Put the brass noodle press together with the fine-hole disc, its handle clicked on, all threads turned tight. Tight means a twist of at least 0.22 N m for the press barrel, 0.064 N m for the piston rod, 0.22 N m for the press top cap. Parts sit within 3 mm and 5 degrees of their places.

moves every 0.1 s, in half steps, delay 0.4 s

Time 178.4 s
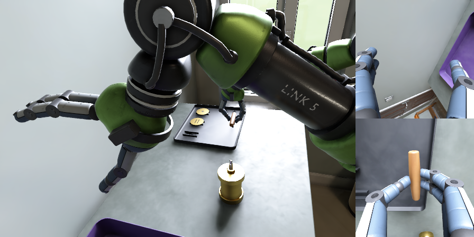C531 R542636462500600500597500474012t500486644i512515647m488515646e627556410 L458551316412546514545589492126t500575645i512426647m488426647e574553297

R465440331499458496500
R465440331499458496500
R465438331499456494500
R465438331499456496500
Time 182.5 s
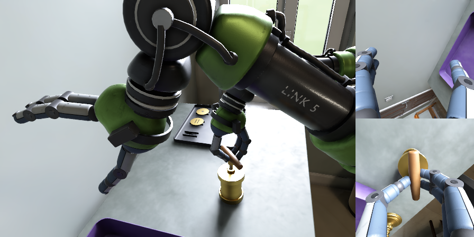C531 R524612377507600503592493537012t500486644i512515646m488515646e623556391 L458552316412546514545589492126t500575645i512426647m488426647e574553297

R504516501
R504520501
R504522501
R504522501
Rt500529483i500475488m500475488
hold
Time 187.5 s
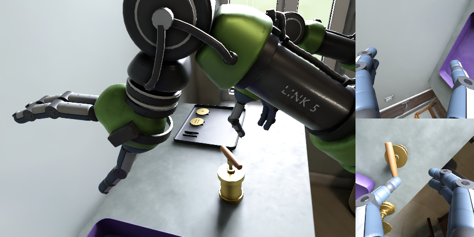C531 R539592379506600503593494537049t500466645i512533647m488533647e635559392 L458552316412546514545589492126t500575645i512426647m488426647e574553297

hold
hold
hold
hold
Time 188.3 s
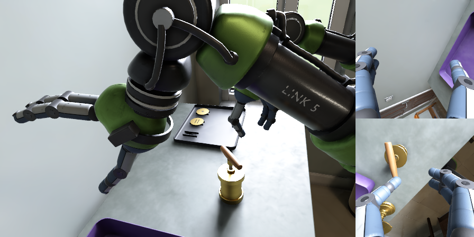C531 R539592379506600503593494537049t500466645i512533647m488533647e635559392 L458551316412546514545589492126t500575645i512426647m488426647e574553297

done
